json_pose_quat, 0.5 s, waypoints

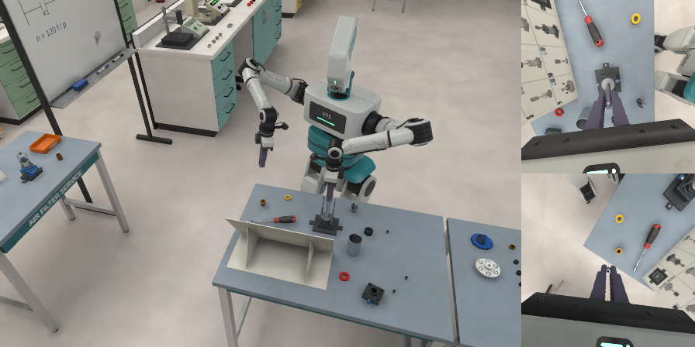R 448 -123 229, 11 -8 -99, 57 82 0, 9. L 375 215 190, 0 0 -100, -88 -48 0, 15. Base. Camera 1392 861 1348, -52 -55 -65, -71 71 -3
{"right": {"position": [0.448, -0.123, 0.229], "rotation": [0.066, 0.297, 0.952, -0.021], "gripper": 0.009}, "left": {"position": [0.375, 0.215, 0.190], "rotation": [0.000, -0.861, 0.508, 0.000], "gripper": 0.015}, "base": [0.000, 0.000, 0.000]}

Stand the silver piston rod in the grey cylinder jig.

{"right": {"position": [0.448, -0.124, 0.228], "rotation": [0.066, 0.294, 0.953, -0.019], "gripper": 0.000}, "left": {"position": [0.374, 0.214, 0.176], "rotation": [0.000, -0.861, 0.508, 0.001], "gripper": 0.000}}
